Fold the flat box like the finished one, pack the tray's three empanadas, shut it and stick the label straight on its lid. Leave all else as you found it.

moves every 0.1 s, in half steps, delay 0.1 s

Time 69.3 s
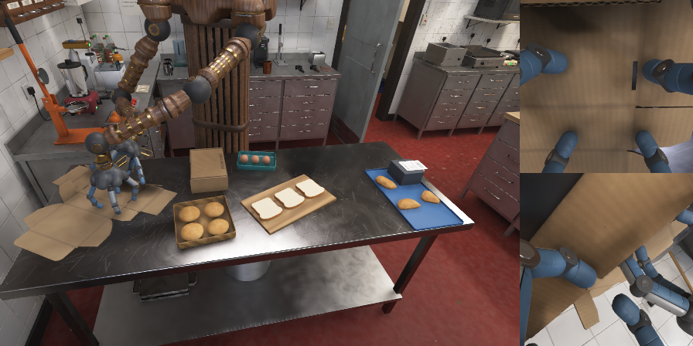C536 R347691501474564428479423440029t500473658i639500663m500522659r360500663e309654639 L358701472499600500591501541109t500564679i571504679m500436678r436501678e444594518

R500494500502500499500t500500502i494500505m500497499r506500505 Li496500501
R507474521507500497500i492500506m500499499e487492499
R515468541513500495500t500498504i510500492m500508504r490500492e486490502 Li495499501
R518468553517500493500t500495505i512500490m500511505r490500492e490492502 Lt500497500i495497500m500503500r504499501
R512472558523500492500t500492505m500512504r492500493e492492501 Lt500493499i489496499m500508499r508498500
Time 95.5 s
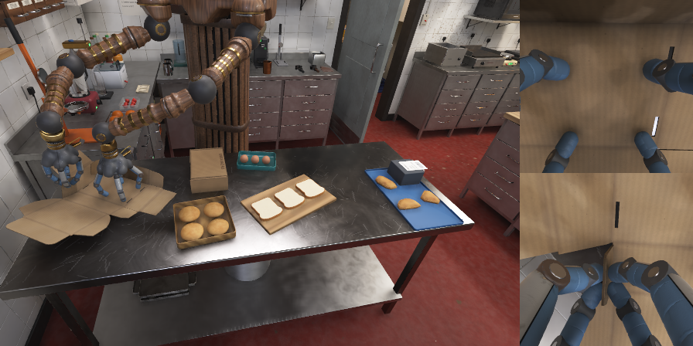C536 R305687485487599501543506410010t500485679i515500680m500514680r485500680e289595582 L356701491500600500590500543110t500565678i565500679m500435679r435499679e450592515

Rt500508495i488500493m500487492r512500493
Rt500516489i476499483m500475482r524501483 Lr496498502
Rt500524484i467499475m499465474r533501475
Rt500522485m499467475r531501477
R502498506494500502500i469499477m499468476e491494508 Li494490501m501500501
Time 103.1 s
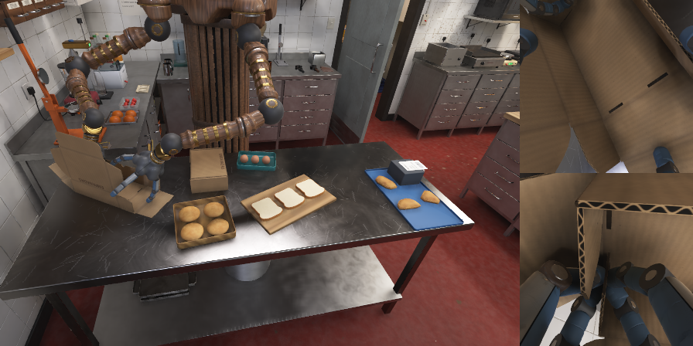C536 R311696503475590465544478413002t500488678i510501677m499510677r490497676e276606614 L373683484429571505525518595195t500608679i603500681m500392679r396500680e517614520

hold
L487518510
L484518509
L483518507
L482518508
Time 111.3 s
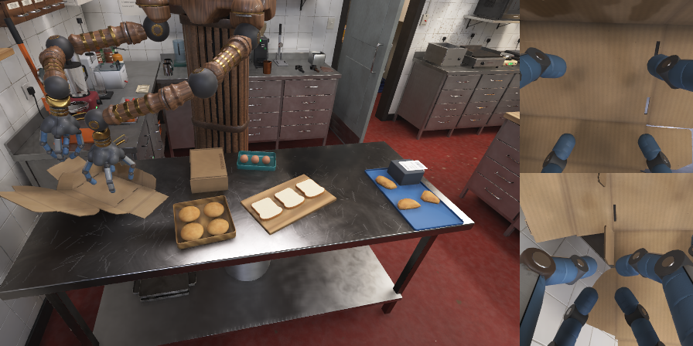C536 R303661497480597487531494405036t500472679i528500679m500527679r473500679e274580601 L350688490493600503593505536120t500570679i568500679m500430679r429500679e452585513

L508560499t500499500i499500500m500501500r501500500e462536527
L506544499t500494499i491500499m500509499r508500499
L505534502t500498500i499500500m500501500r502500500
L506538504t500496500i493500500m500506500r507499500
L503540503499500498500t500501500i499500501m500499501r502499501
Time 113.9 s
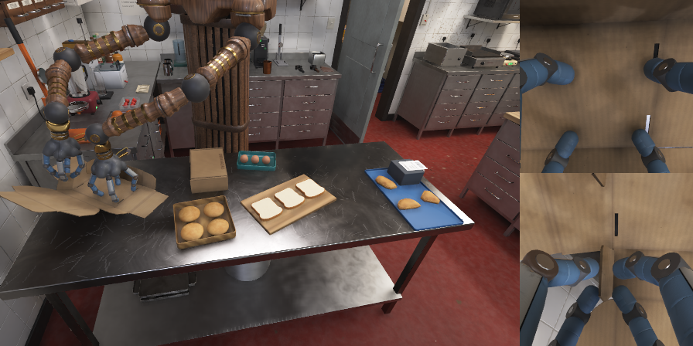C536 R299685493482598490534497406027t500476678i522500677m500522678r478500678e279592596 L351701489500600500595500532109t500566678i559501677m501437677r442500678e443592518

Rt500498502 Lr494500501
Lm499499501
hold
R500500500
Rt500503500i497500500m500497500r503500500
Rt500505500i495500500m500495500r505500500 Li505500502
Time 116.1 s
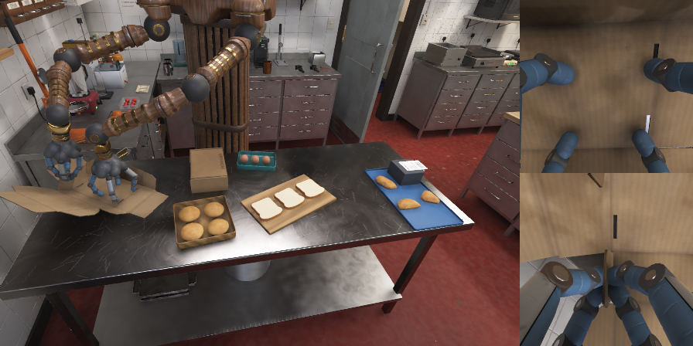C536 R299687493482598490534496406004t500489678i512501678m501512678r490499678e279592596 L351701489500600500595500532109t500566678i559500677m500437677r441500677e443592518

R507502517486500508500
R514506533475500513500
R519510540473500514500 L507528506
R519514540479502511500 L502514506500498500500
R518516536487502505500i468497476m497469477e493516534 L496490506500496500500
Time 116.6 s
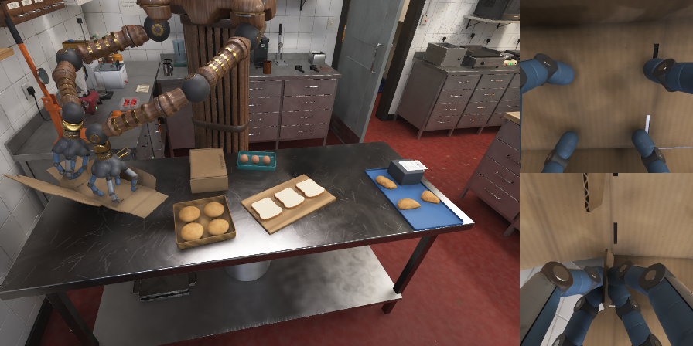C536 R301688498475593474535484408003t500489678i511501678m501511678r490499678e275595607 L351701489500600500595500532109t500565679i559500677m501437677r441500677e443592518

R517518530494500502500 L490460507499494503500
R515520526 L478426499499494507500t500501500i503499500m500499501e502460490
R513522525 L471410488499494513500m500498501r498500501e505454487
R511522521i469496477m498470479r531503477 L469404483500492520500r498500500e519460483
R509522516 L480406484500490522500t500502500i503500500m500498500r497500500e534466479
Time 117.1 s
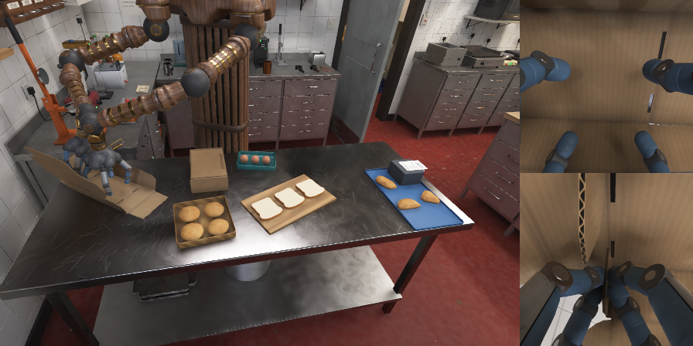C536 R304691504472590467535478409003t500489678i511501678m501511677r490498678e273599614 L346688488495600499593505536110t500565679i564500679m500435679r436500679e445584515

R507522510 L530428498503486518500t500505500i506500500m500495500r495500500e575476468
R505520507 L579454512504482516500t500502500i503500500m500498500r498500500e618480461
R504520505 L604470519505482513500t500507500i507500500m500493500r494500500e631486466
R503522501i470495477m497471479r531504477 L609476521507480510500t500503500i502500500m500497500r497500500e630492477
R505520496504498500500 L604480521508476509500t500507500i507500500m500492500r492500500e623496487
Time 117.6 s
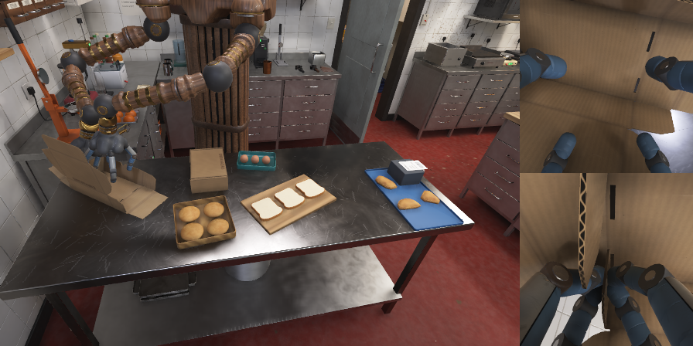C536 R305694507472590467535478409003t500489678i511501678m501510677r490498678e273601616 L356670489479598499585519549118t500569679i569500679m500431679r431500679e471576506

R509518492504496500500 L601484518510474509500t500502500i502500500m500498500r497500500e618500495
R517514488504494498500 L597486513510472509500t500507500i507500500m500493500r493500500e614504503
R524512485504492498500i470493477m498472480r531506476 L595488509510468509500t500502500i503500500m500498500r498500500e611506509
R526512485502492499500 L589490510510468509500t500507500i508500500m500492500r493500500e602510515
R526514485502492499500r532507476 L577490508508472508500t500511500i511500500m500489500r489500500e588506517
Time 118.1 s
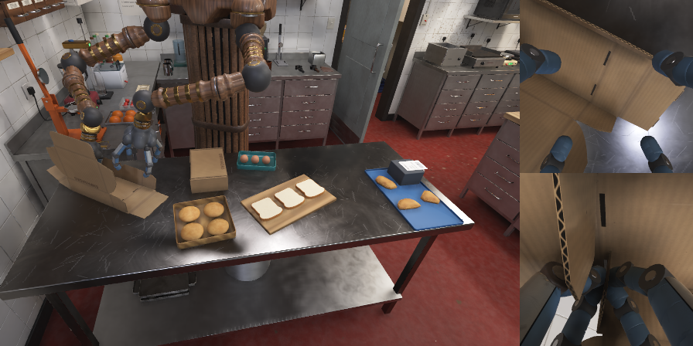C536 R308696504473590466539478410002t500489678i510502677m499510677r490497678e275601613 L383665493470595498567522571134t500577679i576500679m500423679r423500679e505574505

R520514491i470492477m500473481 L546494506504484505500t500515500i515500500m500485500r485500500
Ri470498477m501470478r532503476
L500500500
hold
Ri470498477
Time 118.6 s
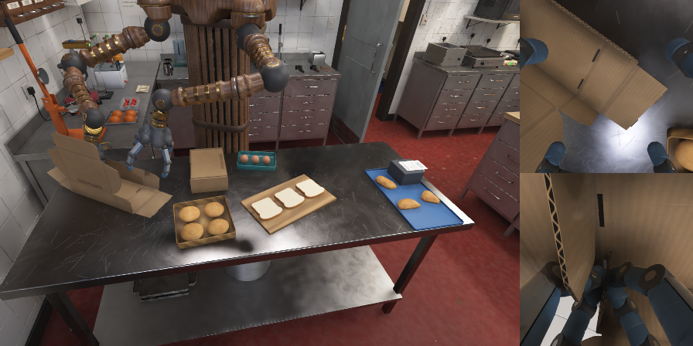C536 R310696502473590465541478412002t500489678i510502677m499510677r490497678e276602610 L393663494466594498556522580164t500592679i592500679m500408679r409500679e518575508

hold
R503512501 L507502491510500502500t500504500i504500500m500496500r496500500
R497512503 L512508473523498508500t500509500i510500500m500490500r490500500
R493510505504502498500 L518512462533496510500t500510501i514500500m500485500r485500500
R490508507 L519512457535494511500t500516498i516500498m500484498r484500498
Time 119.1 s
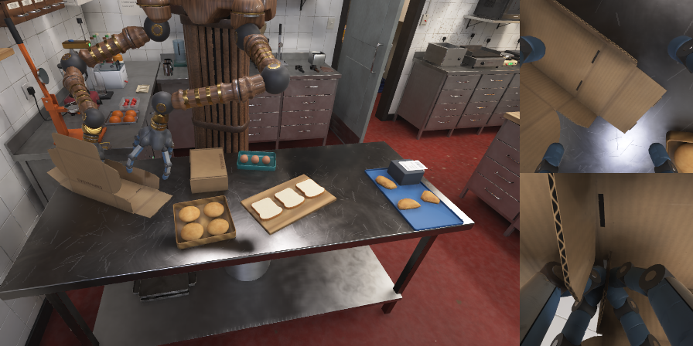C536 R310696502473590465542478412002t500489678i510502677m499510677r490497678e275601610 L394664491464593505555516582173t500597679i596500679m500404679r404500679e520578509

R489508505 L506516458530492515500t500500499i499500500m500501500r500500499
R489508505502502499500 L486524458526490519500t500502500i500501500m500501500r501500500
R492508506m499470478 L469534468517486523500t500501500i501500500m500499500r499500500e483570516
L452540484505480526500t500510498i510500498m500490497r490500498e492570521
L444544502494476527500t500511495i511500495m500488495r488500495e505568526
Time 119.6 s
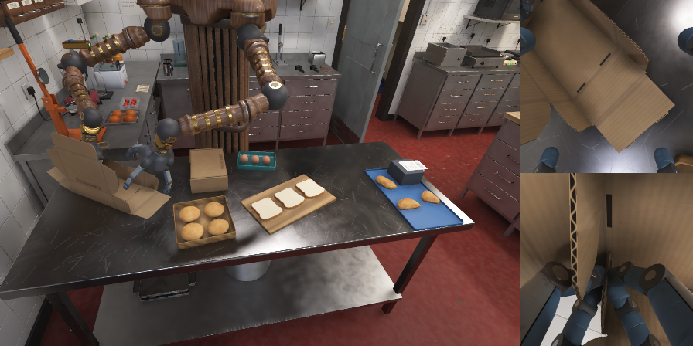C536 R308695503473590466540478411002t500488678i510501677m500510677r490498678e275601612 L392670480448582526546501589193t500607679i606500679m500394679r394500678e519596513

L443544520488476527500i508500496r491500496e513564529
L446536527482480525500t500499500i500500501m500499500r500500501e513556529
L450524530478482520500t500502499i503500499m500497499r498500499e508544523
R499508503 L456514525482486514500t500499501i499500501m500502501r502500501e500530515
L470506517489494511500e495520509
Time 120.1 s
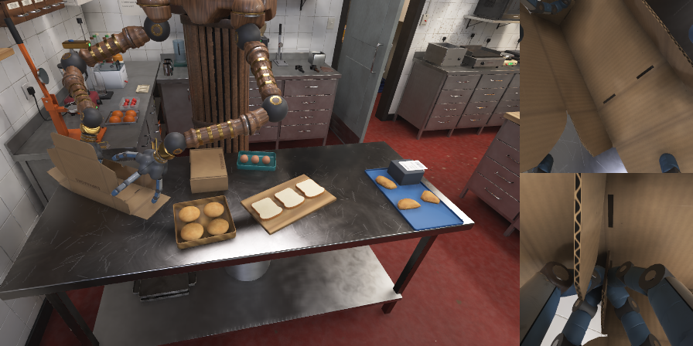C536 R308695503473590466540478411002t500489678i510501677m500510677r490498678e275601612 L376680483428569506526519595195t500615675i616500676m500384675r384500676e521611520

L482502510494500507500t500494504i494500503m500502501r505500503e491514504
L490500507497502503500t500495503m501501501r505500503
L488500507499504503500t500491503i494500503r505500503
L488500507501506502500t500498501i494500502m502502501r506500502
L490502507501506502500t500494501i495500501r506500501
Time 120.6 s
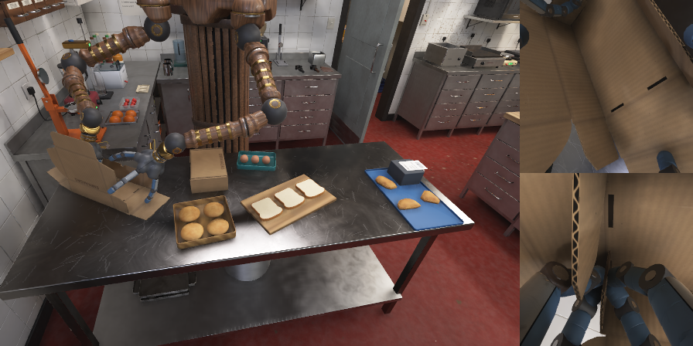C536 R308695503473590466540478411002t500488678i510501677m500510677r490497678e275601612 L372681484424565500522526594195t500610678i611500678m498381674r388500678e521614521

L492504506502508504500t500506498i495500500
L490504507502508504500t500506497i492500499r501501500
L490506507503508503500t500500501i495500501m501509503r509501503
Rm501470478r532502476 Lt500494502i495500502m501511504r511501504
L491506508502506506500
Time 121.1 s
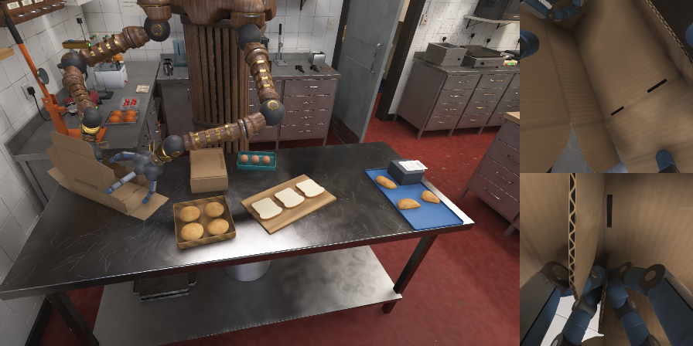C536 R307695503473590466540478411002t500489678i510502677m499510677r490497678e275601612 L370682484423564504525524594195t500612677i601500679m499383675r391500678e519616521

L489508509
L488512512i499500501r509500503
L488516512
L488520512502506510500
L486520513
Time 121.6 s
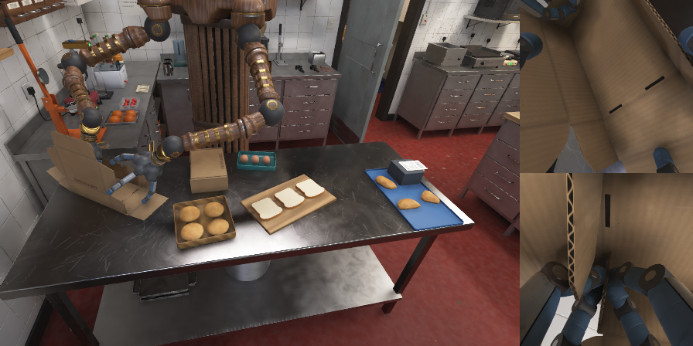C536 R307696503472590466540479411002t500489678i510502677m499510677r490497678e275601612 L371682484424565504526524593195t500606679i599500681m499390677r396499679e518615521

Rm501470478
Lm501503501
hold
L486514513506506515500
Lm501502501
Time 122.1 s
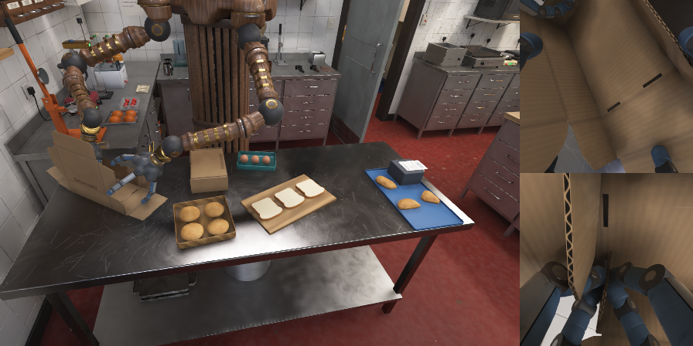C536 R307696503472590466539479411002t500489678i510502677m499510677r490497678e275601612 L371683484425566504527525593195t500606679i598500682m499391678r399499680e517615520

hold
R500500500500500500500 L500500500500500500500
hold
Lt500493502i493500500m501508504r507501500
Lt500492502i492500500m501509504r508501500
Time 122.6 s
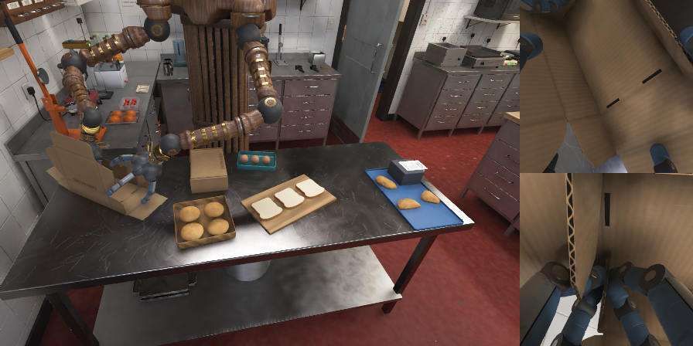C536 R306695503472590466539478411002t500489678i510502677m499510677r490497678e275601612 L370684482427569503527525593194t500606679i598500682m499392678r402499681e517613519

Lt500495501i495500500m500506503r505501500
Li500500499
L500496504t500499500
R508506503504498498500 L496500510501502508500
R513510505505496496500 L490504517505506517500
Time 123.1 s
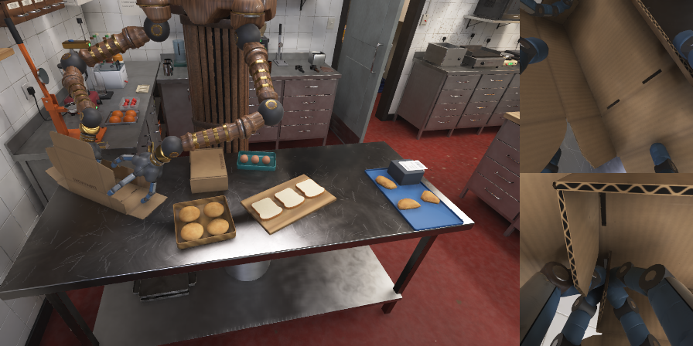C536 R306695503472590466539478411002t500489678i510502677m499510677r490497678e275601612 L371684483426567504527524593184t500601681i592500681m499398681r403501681e518615520

R515510504 L490504517505506517500
L488508514
hold
Ri471496478r533504476
L488508512
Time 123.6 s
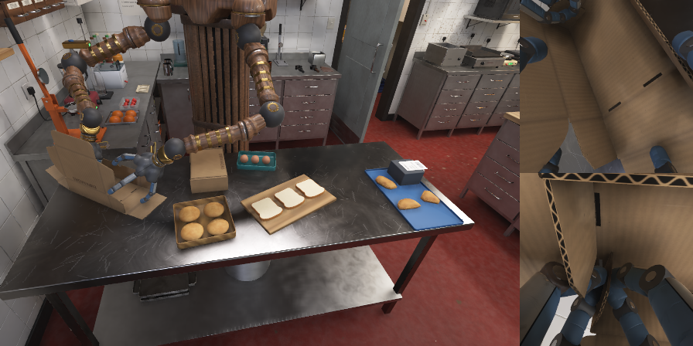C536 R307696503473590467540479411001t500489678i510503677m498509676r489496678e275601612 L371683484422563506527525593183t500600681i593500681m499398681r401498679e518618523

L489506511i501500500r505502502
L491502510503502507500t500501499i506500499m501500499r501502501
L491498510502502506500t500505499i512500499m502496498r494502500
Rr533505476 L495494509502502506500t500503498i509500498m502499497r496502499
L498492505502502504500t500507499i511500498m502494498r491503499
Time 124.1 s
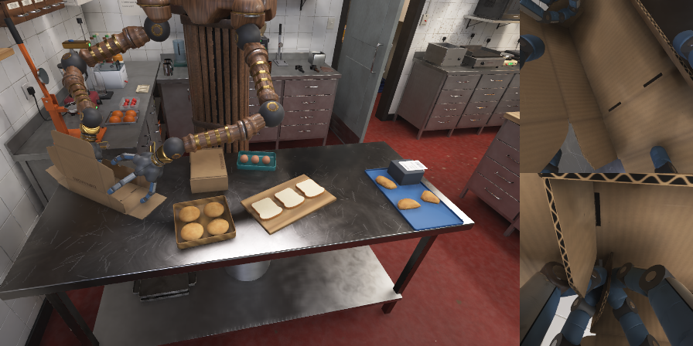C536 R307696503473590467540479411001t500489678i510503677m498509676r489496678e275601612 L370683485423564505527525593185t500602680i598500680m498397680r399498679e518617522

Ri471495478 L500490504501500502500t500504499i502500499m503498499r495503499e497496497
L503488503500500500500t500505500i506500500m503492499r490502499
L504488500499500498500t500503499i501500500m503498500r494502499
L506486498t500503499i506500499m503493498r489501497
L506484498498500496500i501500500m503497499r497500499
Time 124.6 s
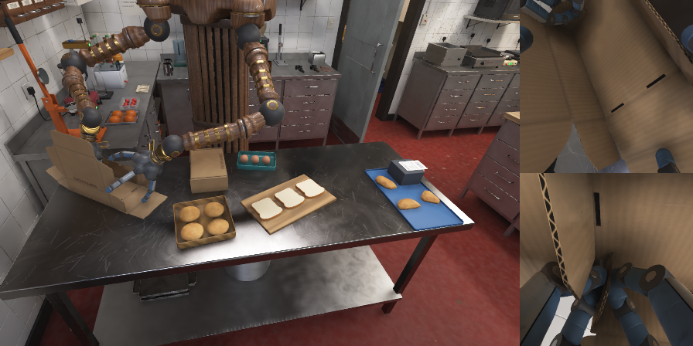C536 R307696503473590467540479411001t500489678i510503677m498509676r489496678e275601612 L370681485423564505526524593195t500610679i608500679m499389678r389501679e519615521

Rm501471478 L506482498t500505498i507500497m502492496r496499497
Rr533505476 L503482497t500503499i502500499m499499500r502499500
Ri470494478 L500484485499500498500t500504498i505500497m498498499r498499498
L495484467t500507495i509500494m498495496r493499495
L495488472t500510493i511500492m499491493r489500493e477490488
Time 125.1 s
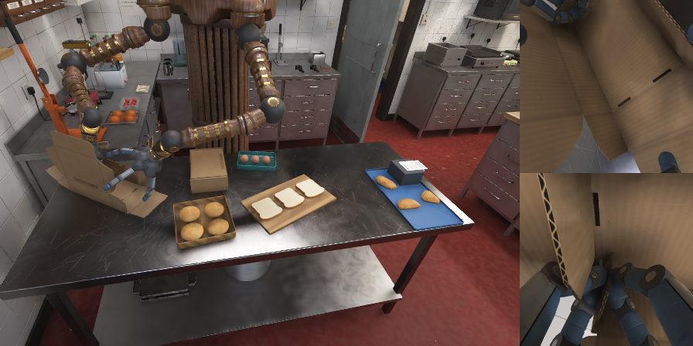C536 R308696503473590467540479411001t500489678i510503677m498509676r489496678e275601612 L371676483425566505527524593195t500615676i613500677m501384676r386500677e519612519

L500496489i509500494m500492494r491500494
Rr533506476 L502500499
L503498501
hold
hold
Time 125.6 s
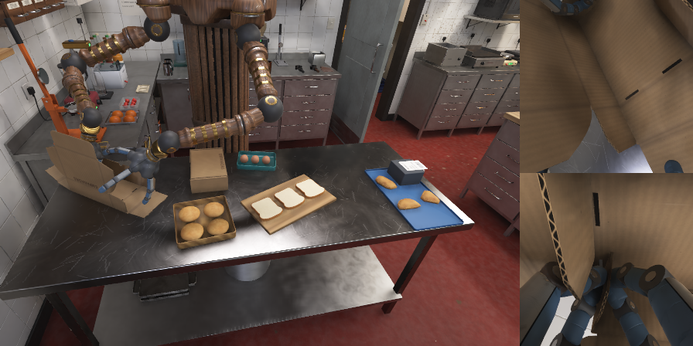C536 R308696503473590467540479411001t500489678i510502677m498509676r489496678e275601612 L370675479425566505527524593195t500625669i624500670m500375669r375500669e517610518

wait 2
Ri471493477 L500498500
Rr533507475
L501500502
Ri471493478
R507508501
R507506501
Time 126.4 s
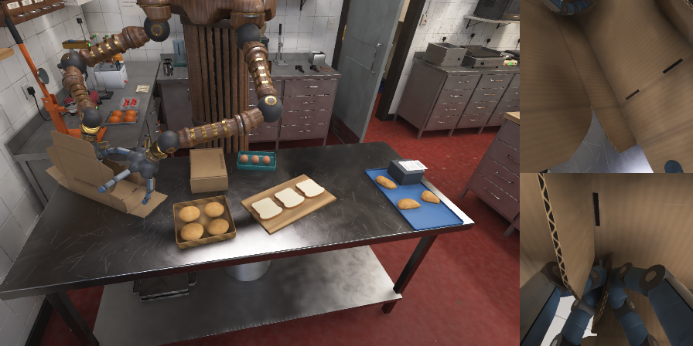C536 R308696503473590467540479411001t500489678i510502677m498509676r489496678e275601612 L369675479425566505527524593195t500625669i624500670m500375669r375500669e516610518

R509502501
R514502498502496499500i471492478
R517504495502494499500
R520504491501494497500
R518504492501494497500
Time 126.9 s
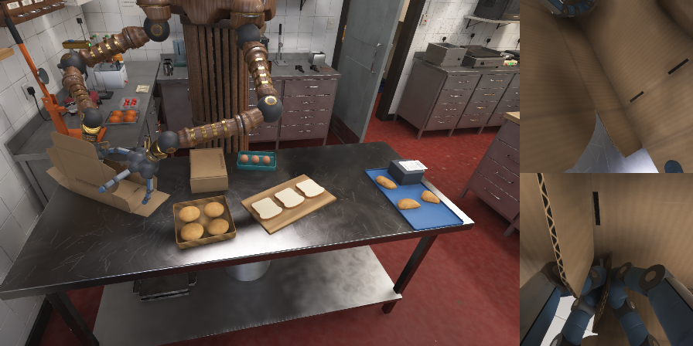C536 R309695502474590466542479412001t500489678i510502677m498509676r489496678e275601611 L369675479425566505527524593195t500625669i624500670m500375669r375500669e516610518

R508506499502498499500r533508475
R500508504
R497510503502502499500m500471479
R497510503
R497510503
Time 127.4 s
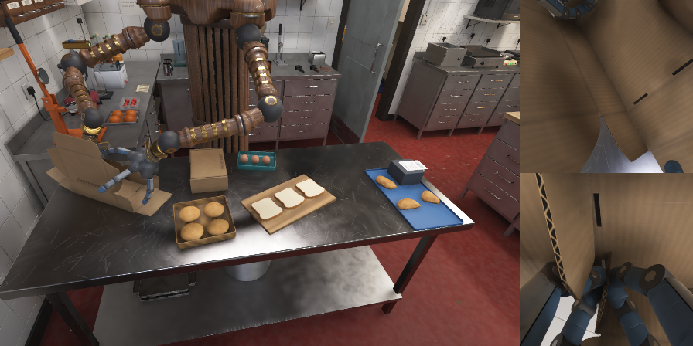C536 R310696502474590466542479412001t500489678i510502677m499509676r489497678e275602611 L370675479425566504527524593195t500625669i624500670m500375669r375500669e517610518

hold
hold
L536498498504500494500t500498501i499500501m500502501r502500501
L567498500509498490500t500496503i497500502m500504502r504500502
L553510517511498491500t500498501i498500501m500503501r503500501e528492505
Rm499471478 L516526539509496496500t500496502i493500503m500507503r507500503e509504505
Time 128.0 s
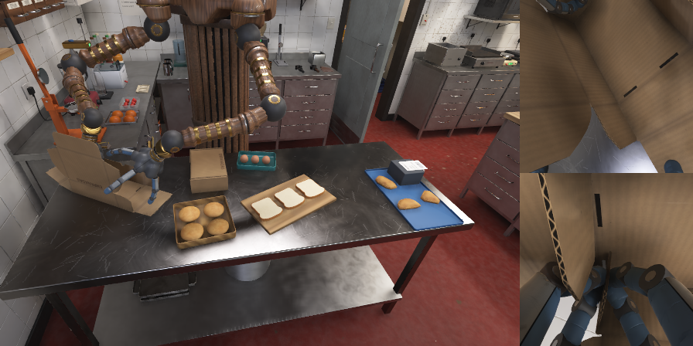C536 R310696502474590466542479412001t500489678i510502677m499510676r489497678e275602611 L377675478428569506527520594195t500623670i623500670m500376670r377500670e521609519

L482532538501494502500t500496502i496500503m500503502r503500502
L462526527492492508500m500504504r504500504
L468514516492494508500t500498502i498500502m500505504r501500502
L482504508496498506500t500496503i494500504m500504503r503500503
L484504504499502509500t500491506i495500503m500505503r509501506
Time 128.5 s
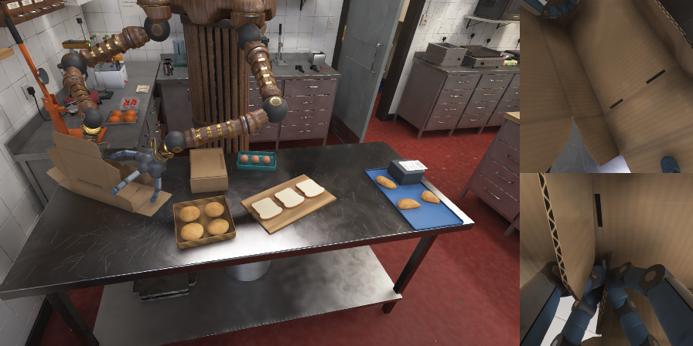C536 R310696502474590466542479412001t500489678i510502677m499510676r489497678e275602611 L374681485427568502521521595195t500618673i618500674m500382674r381499673e522612520

L486504504t500490505i493500504m500506504r507501505
Rm498471478 L489504505504504509500t500502499i493500503m500499500r511501504
L489502505504504509500t500506496i493500502
L490504502504504509500i490500501r506501500
L491504504504504509500m500499499r502500501
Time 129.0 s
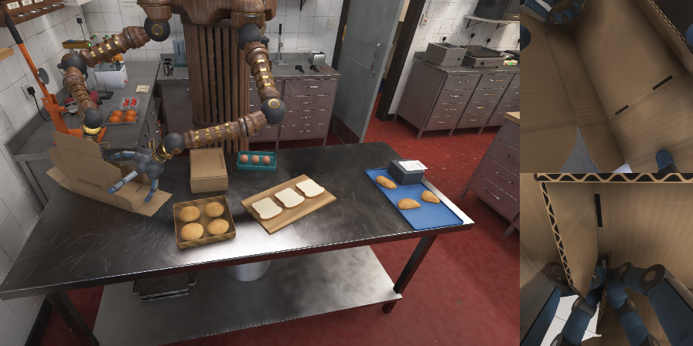C536 R310696502474590466542479412001t500489678i510502677m499510676r489497678e275602611 L371681486424565503522521595195t500615676i609500679m500385676r389500678e520614521

L489506505507504510500
Ri471492478 L489508505505506513500i496500499e487534514
L489512505i496500500r497500499e489534515
Lt500491505i495500502m500507503r503500502e492542521
L488522507504504514500t500489505i494500502m500510504r506499502
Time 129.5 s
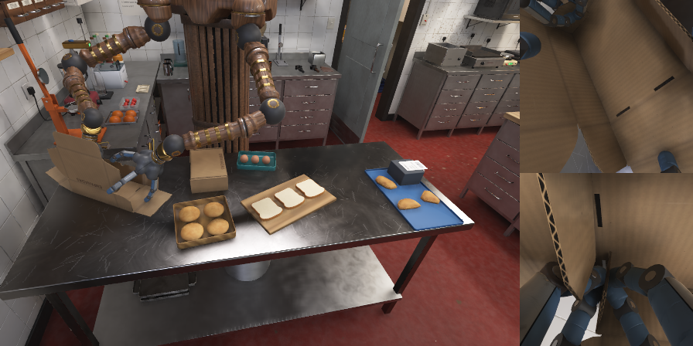C536 R310696502474590466542479412001t500489678i510502677m499510676r489497678e276602611 L371681485424564506524520595195t500618674i598500679m500384675r387501677e519614520

L488528507504504516500
L488528507
L484524509
R503510501503500497500 Lt500498501
hold
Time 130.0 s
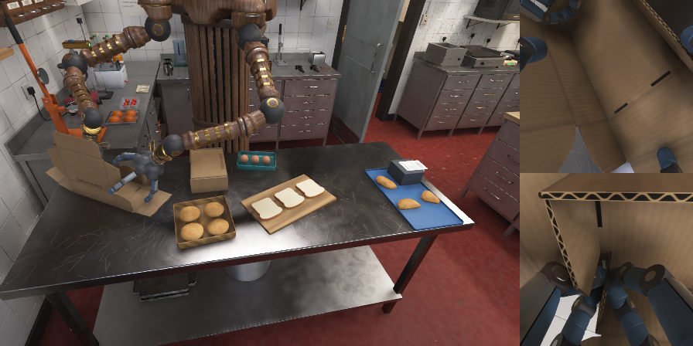C536 R309696502473590466542479412001t500489678i510502677m499510676r489497678e276602611 L371682485425566505526523594195t500608678i593500681m500393679r394504678e518613520

hold
Rm498471478 L484512509514498518500
L486506508513498514500r499496501
L488498507510500513500t500499500i504500500m500501500r499497501
Rm497471478 L492494506505502511500t500497500i504500498r504498501
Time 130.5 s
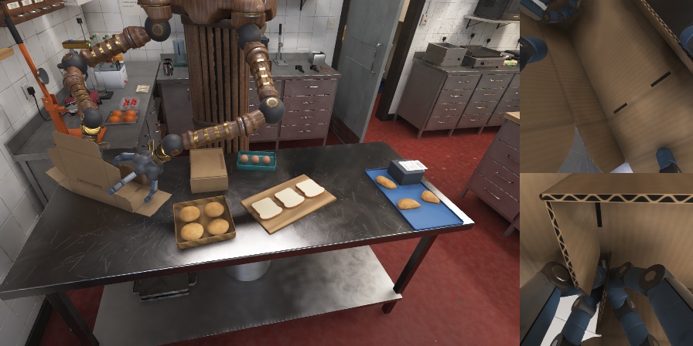C536 R309696502474590466541479411001t500489678i510502677m499509676r489497678e275602611 L371682485426567505525521595195t500608679i593500681m500393679r393502678e518613519

L496496506t500492502i497500500m500507503r513499504
Li494500500m501508503r515499504
Li494500501
hold
R503510501 Lm500503500
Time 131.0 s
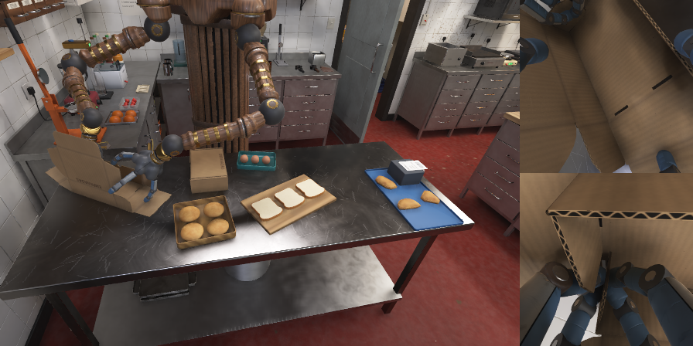C536 R309696502474591466541479411001t500489678i510502677m498509676r489497678e275602611 L371681485424565506524520595183t500602680i590500680m500399681r390500677e518614520

hold
Lt500498500
hold
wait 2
L493504503
L491510504
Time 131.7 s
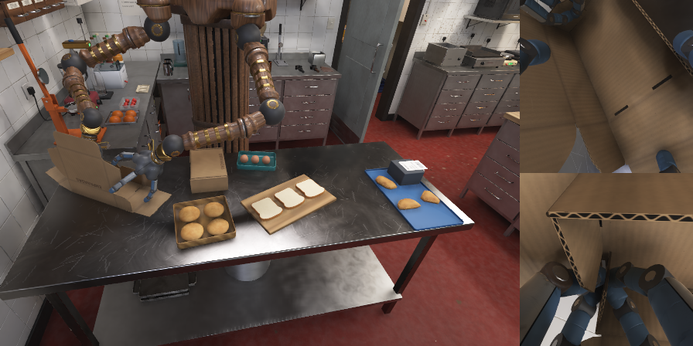C536 R309696502474591466541479411001t500489678i510502677m498509676r489497678e275602611 L371681485424565506524520595179t500601680i589500681m500402681r390500677e519614520

L489516505e486522508
L487520505
L487518505
hold
hold
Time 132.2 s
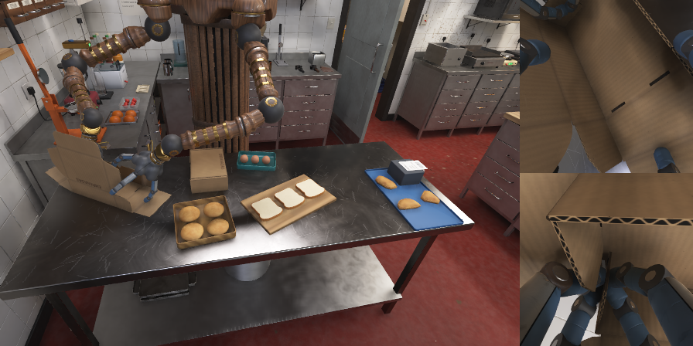C536 R309696502474590466541479411001t500489678i510502677m498509676r489497678e276602611 L371683484427568504524520595180t500601680i589500681m500402681r396501678e517612519

hold
L488506507503504512500
L492502508504502509500
L494496507503502507500
Rm496471478r533508475 L496490506501502506500
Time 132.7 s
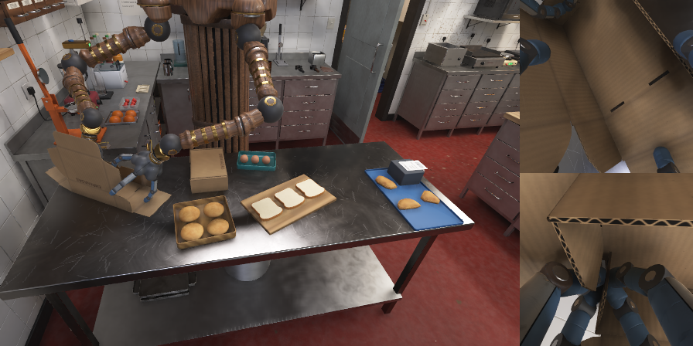C536 R309696502474591466541479411001t500489678i510502677m498509676r489497678e275602611 L371683484428569505524519595180t500601680i589500681m500402681r397500679e517611518

hold
Rm496471479 L494494507502502510500
L492496506500502511500
L490498507500502511500
hold
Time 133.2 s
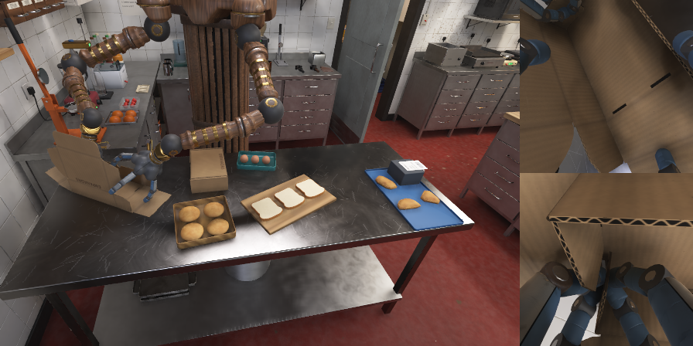C536 R309696502474591466541479411001t500489678i510502677m498509676r489497678e275602611 L370682484426567505525520595179t500601680i589500681m499402681r392501678e517612519

hold
hold
L494500502
L496498500
L497498499
L499500498
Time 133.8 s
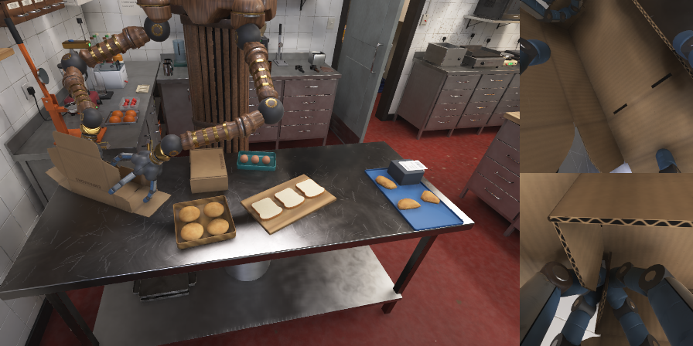C536 R309696502474591466541479411001t500489678i510502677m498509676r489497678e275602611 L370682484425566505525520595179t500601680i589500681m500402681r392501678e517613519

L497502499501502508500
Ri472491479 L494506502502502510500
L493508505503502512500
L492512506504504514500
L489512505
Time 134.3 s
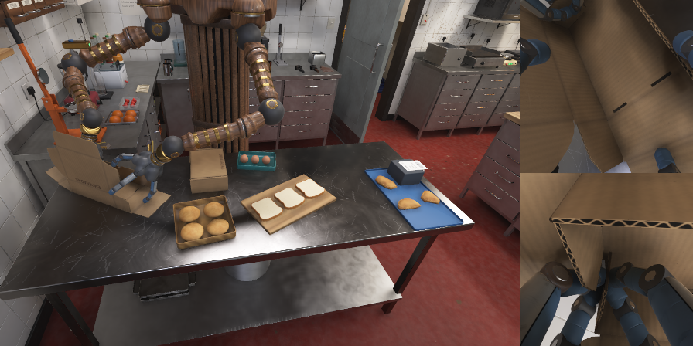C536 R309696502474590466541479411001t500489678i510502677m498509676r489497678e275602611 L371682483424565506524520595179t500601680i589500681m500402681r395501678e518614520

Rr533509475
hold
hold
L487506505500502511500i501500500r508499503
L489502505498500510500t500500499i506500499m500498499r505499502e499516509
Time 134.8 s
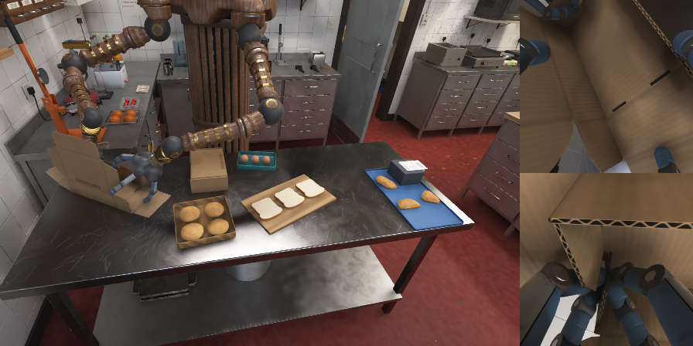C536 R309696502474590466541479411001t500489678i510502677m498509676r489497678e275602611 L371683483425566506525520595180t500601680i589500681m500402681r396501679e517614520

L490496502497498508500t500505499i515500499m500492498r498498501e500510504
L494492501495498504500t500502499i513500498m501495498r500498500
L497490499496498502500t500506500i514500499m501490498r496498500
Rm496471478 L501488497496498500500t500508498i512500497m501488496r492499498
Lt500509498m500490497r493500498
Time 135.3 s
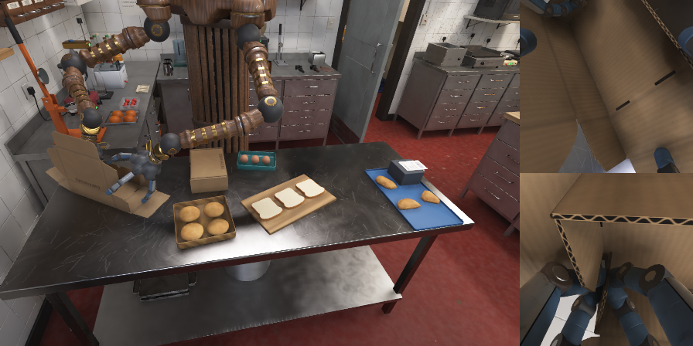C536 R309696502474591466541479411001t500489678i510502677m498509676r489497678e275602611 L370681482426567501523523595195t500608679i607500679m500393679r393500679e517611518

Lt500508497m500496499
Lt500502499
Lt500493502i498500501m500503501r502500501
Lt500492503i496500502m500506502r503500502
Rr534509474 Lt500496502
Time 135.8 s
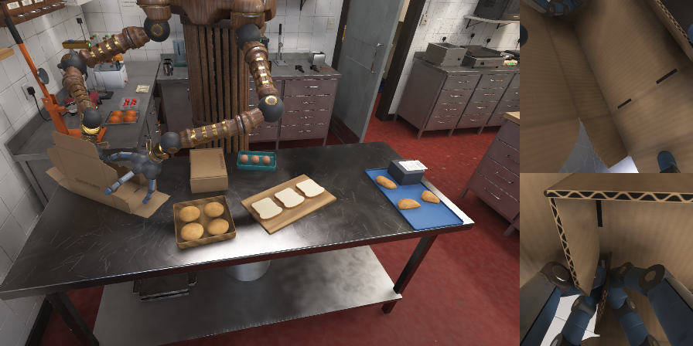C536 R309696502474591466541479411001t500489678i510502677m498509676r489497678e275602611 L370681482426567500522524594195t500613677i612500677m500388677r388500677e518610518

Lt500500501i501500500m500499500r499500500
Lt500497501i497500501m500503501r503500501
Rm495471478 Lt500492503i491500503m500509503r510500503
Lt500488503i484500504m500516504r516500504
Lm500513504
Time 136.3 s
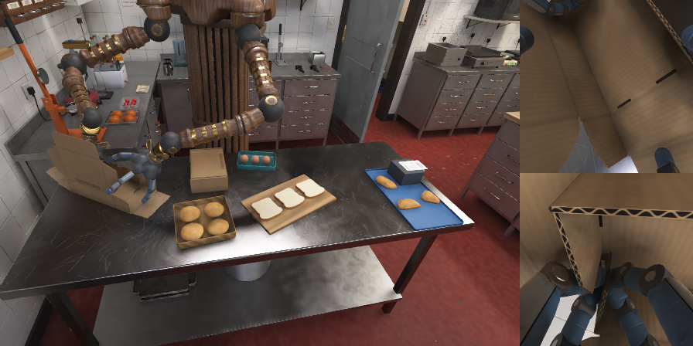C536 R309696502474590466541479411001t500489678i510502677m498509676r489497678e275602611 L370681482426567500522524594193t500608679i605500680m500395680r395500680e518610518

Lt500490502i489500503m500511503r511500503
Lt500492502i493500502r507500502
Lt500492501i493500501m500507501r507500501
Lt500493500i494500500m500506500r506500500
Rr534510474 Lt500492500i494500499m500507499r506500499
